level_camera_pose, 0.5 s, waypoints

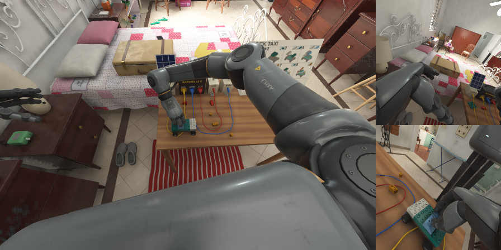R -36 549 349, 17 99 1, 39 -6 -92, 15, tips 18 31 123, 25 63 125, 6 63 125, -13 40 66. L -473 314 253, 70 59 41, 51 -1 -86, 96, tips 17 13 122, 29 -106 123, 6 -107 125, -18 -107 121. Camera 639, 0 86 50, 100 0 0
R491637337517599501539494408015t500500500i500500500m500500500r500500500 L382579313570559541551499414096t500500500i500500500m500500500r500500500

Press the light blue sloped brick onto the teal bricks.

R491639337518598501539494408017t499499500i501500500m500500501r500500499
